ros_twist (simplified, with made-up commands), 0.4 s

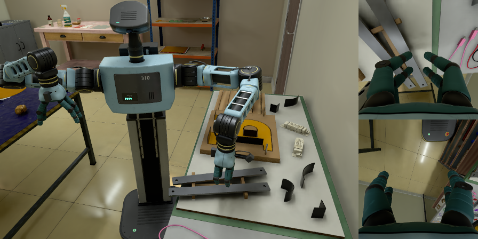R 337 -270 326, 0 0 -100, 0 100 0, 112, tips 19 -66 131, 19 66 131, -19 66 131, -19 -66 131. L 506 306 138, 0 0 -100, 91 -41 0, 22, tips 19 19 131, 19 -19 131, -19 -19 131, -19 19 131. Base. Camera 1200 128 794, -86 4 -50, 6 100 -3

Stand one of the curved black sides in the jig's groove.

right_twist: {linear: {x: 0.000, y: 0.001, z: 0.000}, angular: {x: 0.00, y: 0.00, z: 0.00}}
right_gripper: {position: 0.112}
right_thumb: {thumb_x: 0.000, thumb_y: 0.000, thumb_z: 0.000}
right_index: {index_x: 0.000, index_y: 0.000, index_z: 0.000}
right_middle: {middle_x: 0.000, middle_y: 0.000, middle_z: 0.000}
right_ring: {ring_x: 0.000, ring_y: 0.000, ring_z: 0.000}
left_twist: {linear: {x: -0.085, y: 0.185, z: 0.000}, angular: {x: -0.01, y: -0.01, z: 0.74}}
left_gripper: {position: 0.022}
left_thumb: {thumb_x: 0.000, thumb_y: 0.000, thumb_z: 0.000}
left_index: {index_x: 0.000, index_y: 0.000, index_z: 0.000}
left_middle: {middle_x: 0.000, middle_y: 0.000, middle_z: 0.000}
left_ring: {ring_x: 0.000, ring_y: 0.000, ring_z: 0.000}
cmd_vel: {linear: {x: 0.000, y: 0.000}, angular: {z: 0.000}}
